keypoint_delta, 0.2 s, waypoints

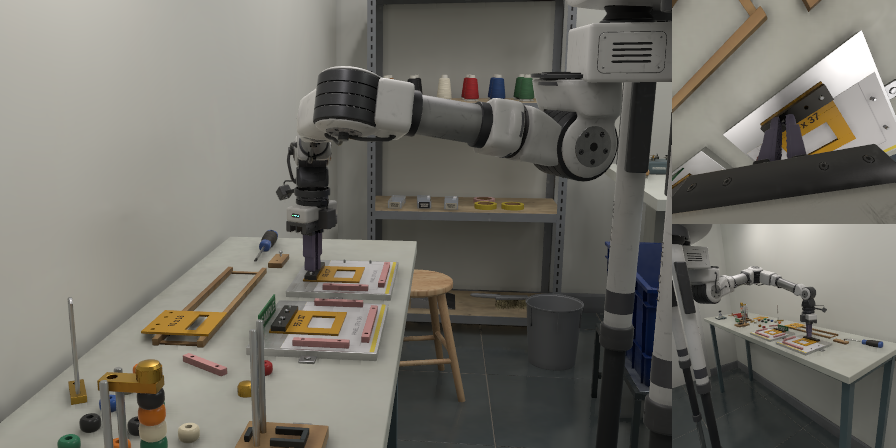R -50 386 1423, -1 100 0, 53 0 85, 8. Base. Camera 425, 0 21 98, 100 1 0

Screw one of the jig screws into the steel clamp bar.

R501499499500500513505500486 B499500500
